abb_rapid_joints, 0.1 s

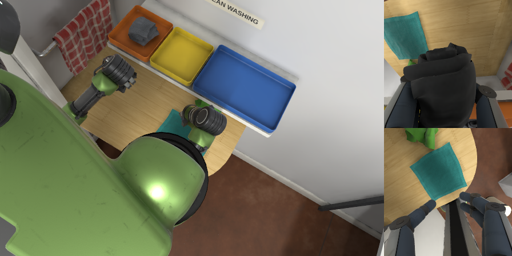R joints 1 -12 129 37 -98 124, 393 -161 304, 0 0 -100, -39 -92 0, 45, tips 0 -32 146, 12 30 147, -12 30 147. L joints -25 -8 130 -46 -109 -93, 425 153 338, 27 -6 -96, 23 97 1, 16, tips 0 17 146, 12 -16 147, -12 -17 147. Torso joints 837. Base. Camera 15 -260 1284, 37 9 -93, 50 -86 11
T_ROB_R: MoveAbsJ [0.9,-11.5,128.9,36.8,-97.8,123.9], vmax, fine, tool0;
T_ROB_R: g_MoveTo 44.7;
T_ROB_R: Set_thumb [0.0,-31.7,145.6];
T_ROB_R: Set_index [11.5,30.0,146.6];
T_ROB_R: Set_middle [-11.5,30.2,146.8];
T_ROB_L: MoveAbsJ [-24.9,-8.2,130.4,-45.6,-108.7,-93.2], vmax, fine, tool0;
T_ROB_L: g_MoveTo 16.3;
T_ROB_L: Set_thumb [0.0,16.9,145.6];
T_ROB_L: Set_index [11.5,-16.4,146.9];
T_ROB_L: Set_middle [-11.5,-16.7,147.0];
Set_torso [837.4];
Set_base [0.0,0.0,0.0];

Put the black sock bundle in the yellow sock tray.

T_ROB_R: MoveAbsJ [5.0,-13.4,130.3,35.1,-95.1,126.2], vmax, fine, tool0;
T_ROB_R: Set_thumb [0.0,-31.8,145.6];
T_ROB_R: Set_index [11.5,30.3,146.7];
T_ROB_R: Set_middle [-11.5,30.5,146.8];
T_ROB_L: MoveAbsJ [-27.9,-7.0,135.6,-46.9,-109.1,-97.0], vmax, fine, tool0;
T_ROB_L: g_MoveTo 13.2;
T_ROB_L: Set_thumb [0.0,15.3,145.2];
T_ROB_L: Set_index [11.5,-15.4,146.7];
T_ROB_L: Set_middle [-11.5,-15.5,146.2];
Set_base [0.1,0.0,0.0];
